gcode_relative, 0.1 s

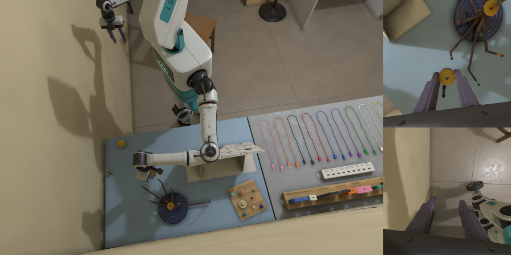R 240 -460 301, 0 0 -100, -87 49 0, 52. L 476 377 190, 0 -1 -100, 75 67 -1, 33. Base. Camera 393 752 1395, -18 -37 -91, -85 53 -5

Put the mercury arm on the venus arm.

T2 G91 G1 X-1.3 Y25.0 Z7.5 A0.0 B0.0 C7.4 S0.0
